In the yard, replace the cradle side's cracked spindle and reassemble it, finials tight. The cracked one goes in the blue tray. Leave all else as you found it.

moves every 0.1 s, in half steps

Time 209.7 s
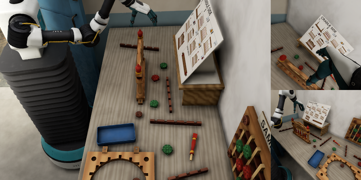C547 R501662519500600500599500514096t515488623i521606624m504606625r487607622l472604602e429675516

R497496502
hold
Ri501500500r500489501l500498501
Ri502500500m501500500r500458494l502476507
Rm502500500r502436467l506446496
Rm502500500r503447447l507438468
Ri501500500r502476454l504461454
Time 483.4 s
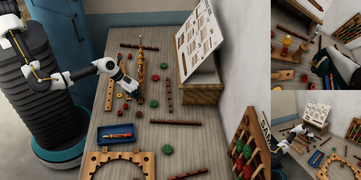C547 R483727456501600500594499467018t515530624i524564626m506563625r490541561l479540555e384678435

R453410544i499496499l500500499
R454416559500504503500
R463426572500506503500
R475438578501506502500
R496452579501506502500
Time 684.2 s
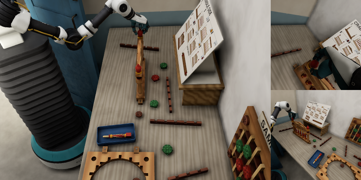C547 R496696550500600499589501546030t516523624i524568626m506568625r490541556l478541551e407678514

R496496501503382500500
R496496501501384502500i500498499
R496494501501396502500
R496494501501416502500
R497494500501430502500i499499500
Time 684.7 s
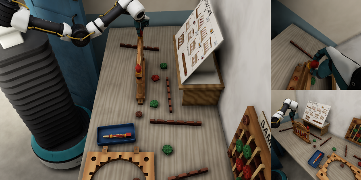C547 R496696550501600499515501599029t516523624i524567625m506568625r490541556l478541551e420665507

R497494500501440502500
R494494499501460502500i499500500
R494496499
hold
hold
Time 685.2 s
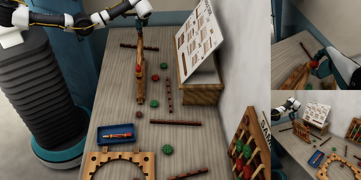C547 R496695550500600500485500599029t516523624i523567625m506568625r490541556l478541551e426653509

R496496501500504500500t499504500i501501500m500495500r500499510l501498509
R496496501500508500500
R497496500500518500500t499504500m500495500
R497496500499534498500t500503499i500498500m500499499l500500502
R497498500499556498500t501507498i499496499m500497498r500501498l500501498
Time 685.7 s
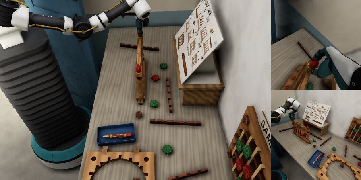C547 R496695550500600500499500600027t515525624i524568625m507567626r490540566l479539560e424659508

R494498499500576500500t502511497i499494499m499495497r500500497l501500497
R496496501500588500500t502510498i499495499l501501497
R496496501500596500500m500493498r500500497l501501497
R496496501500598500500r500500497
R496496501499600498500l500500498
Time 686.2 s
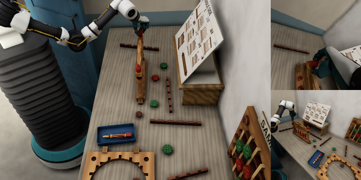C547 R496695549499600500569500572025t515527624i524567625m506567625r490540562l479540555e411676508

R497496502499600498500i499494499r500500497l500500498
R497496502499600498500
R497496500498600501500r500501497l500501498
R497496500498602501500
R497496500497600500500
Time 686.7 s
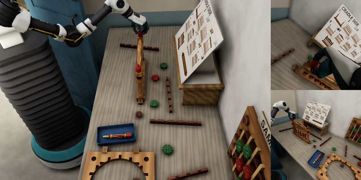C547 R496695549499600501600501492025t516527624i523567626m507566625r490541558l479541553e403677523

R497496502497600500500r500501498l500501498
R498496501497596500500
R497496500500588500500
R497496500499574498500t501510498m499495498r499502499
R497496500499540498500
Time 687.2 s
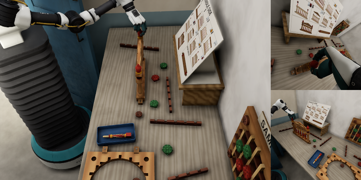C547 R496695550500600500563500423025t516526624i523566625m507565625r490542556l478542551e409661533

R497496500500514500500
hold
hold
R497496500500480500500t501509498i500497499m500497499
R497496500500458500500t500504499i500499499m500499499
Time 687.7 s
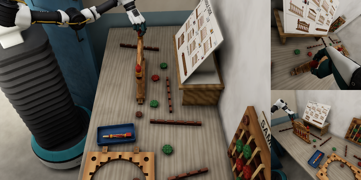C547 R496695550500600500562500421025t516526624i523566625m506565625r490543556l478542551e410660533

R496496501500430500500t500499500i500501500m500501500
R496496501500408500500t499497500i500503500m500503500
R496496501500392500500
R496496501500388500500
R496498501502384499500t500501500i500501500m500502500r500499501l500500501
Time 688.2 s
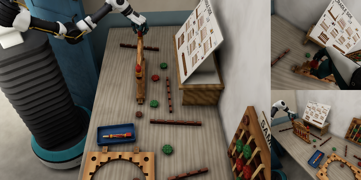C547 R496695549499600500600501490031t515523624i524569625m506568625r490543556l478542551e403676523

R498498501502384499500t500501500
R497496502500384500500m500501500
R497496502500384500500
R497496502501382502500r500499504l500500501
R496496501501384502500l501497503
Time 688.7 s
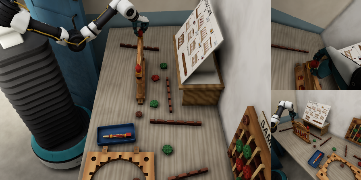C547 R496696550500600498558501581031t515524624i524570625m506570625r490542557l478542552e413675508

R496494501504402502500l501498503
R496494501504420502500r500499506l501498505
R496494501501432502500l501499504
R496494501500442500500l500500504
R496494501500466500500r500500502l500500502
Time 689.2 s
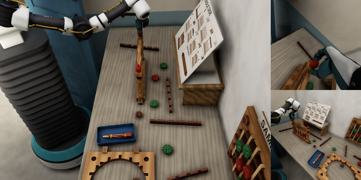C547 R496696550500600500491500600031t515524624i524570625m506570625r490540565l479539558e425656509

Rl500500502
hold
R496496498500500500500
hold
hold
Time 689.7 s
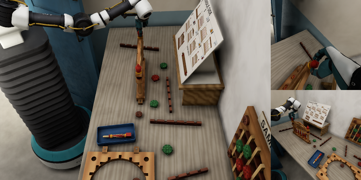C547 R496695550500600500486500599031t515524624i524570625m506570625r490540566l478539560e426653509

R496496501500502500500t500502500i500498500m501498500
R496496501500508500500t500505500i500495500m501496500
R496496501500520500500m500496500
R496498501500534500500t500499500i500495500m500498500
R496498501500556500500t500503499i500499499
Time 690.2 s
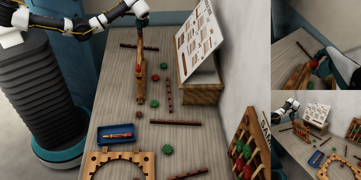C547 R496695550500600500499500600027t515525625i524566626m506567625r490540566l478539560e424659507

R497498500499576498500t501508498i499498499m500497499r500500498l500500498
R497496500499590498500t502513497i499496498m500495498r500500497l501500497
R497496500500596500500i499495499m500494498
R497496500500600500500i499494499r500500497l501501497
R498496501500598500500t501510498r500500497
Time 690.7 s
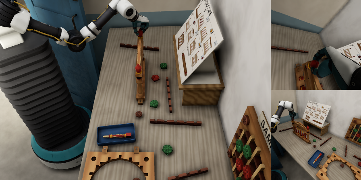C547 R496696550499600500575500566025t515527624i524567625m507568625r490540562l479539556e411676509

R497496500499598498500l501501498
R497496500499600498500r500500497l500500498
R497496500497600500500
R499496498497600500500m499494498r500501497l500500498
R499496498497602500500
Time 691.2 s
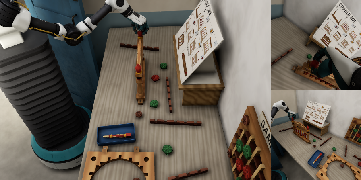C547 R496696550499600500599501483025t515527624i524567626m506567625r490541559l479540553e403677523

R498496497499600498500
R496496498499596498500r500501498l500501498
R497496500499590498500
R499496498500574500500
R498496497500542500500r499501499l500501499
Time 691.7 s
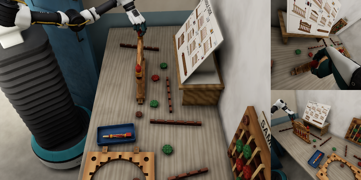C547 R496696550500600500560500420025t515526624i524566625m506566625r490542556l478541551e409661533

hold
R496496498
hold
R497496500500498500500t501510498i499496499m500497499
R497496500500484500500t500504499i500498499m500499499
R497496500500464500500t500499500i500501500m500501500
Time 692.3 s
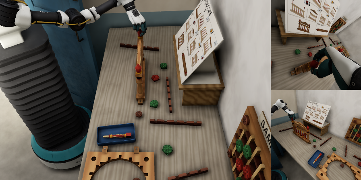C547 R496696550500600500564500423026t516525624i524566625m506566625r489542556l478542551e410660533

R497496500500436500500t500497500i500503500m500503500
R496498501500412500500
R496498501500394500500
R496496501502388499500i500502500m500501500r500499502l500499501
R497496500502384499500m500501500r500498503
